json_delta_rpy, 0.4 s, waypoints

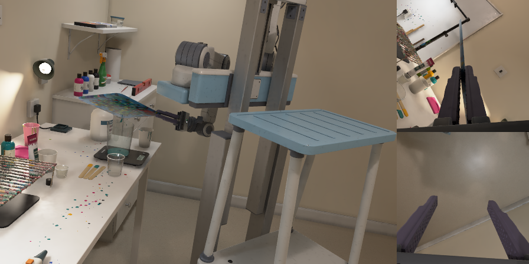R 529 -482 1146, 0 0 -100, 98 18 0, 80. L 459 175 1008, 15 95 28, 38 -32 87, 7. Camera -828 1061 1408, 73 -63 -28, -61 -78 15

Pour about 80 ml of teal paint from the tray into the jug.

{"right": {"position": {"x": 0.3, "y": 0.9, "z": -0.9}, "rotation": {"roll": 0.4, "pitch": 0.3, "yaw": 0.3}}, "left": {"position": {"x": 0.7, "y": -0.2, "z": 2.1}, "rotation": {"roll": 0.1, "pitch": -1.0, "yaw": 0.0}, "grip": 0.01}}
